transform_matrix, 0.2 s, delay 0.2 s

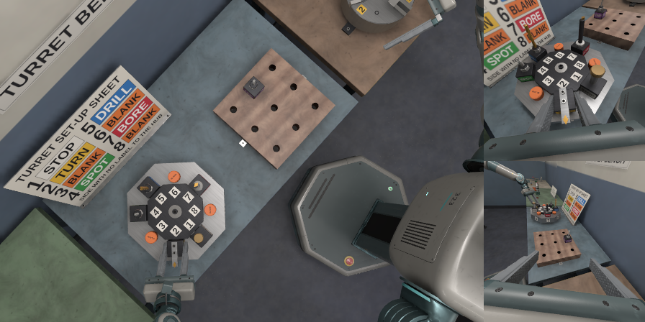R 465 -384 287, 47 67 -57, 82 -57 0, 128. L 621 415 94, 35 -54 -76, -83 -55 1, 48. Camera 555 159 1221, 3 -6 -100, -86 -51 1
right matrix: 0.331 0.819 0.469 0.465 0.467 -0.574 0.672 -0.384 0.820 -0.003 -0.572 0.287; gripper: 0.128
left matrix: 0.424 -0.834 0.354 0.621 -0.634 -0.552 -0.542 0.415 0.647 0.005 -0.762 0.094; gripper: 0.048

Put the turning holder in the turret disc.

right matrix: 0.330 0.819 0.469 0.464 0.466 -0.574 0.673 -0.384 0.821 -0.004 -0.571 0.287
left matrix: 0.427 -0.834 0.350 0.621 -0.633 -0.552 -0.543 0.414 0.646 0.010 -0.763 0.092; gripper: 0.061
